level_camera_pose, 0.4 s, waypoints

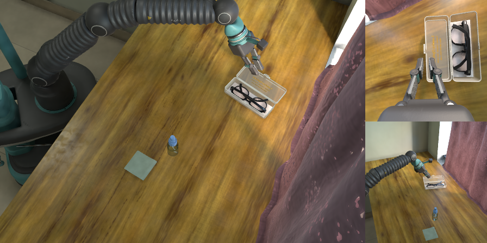R 251 1054 792, 51 82 -27, -64 15 -75, 13. Camera 1098, 1 87 49, 100 -1 0
R563763448551582473436515425013

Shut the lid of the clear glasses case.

R563764448551582473436515425000
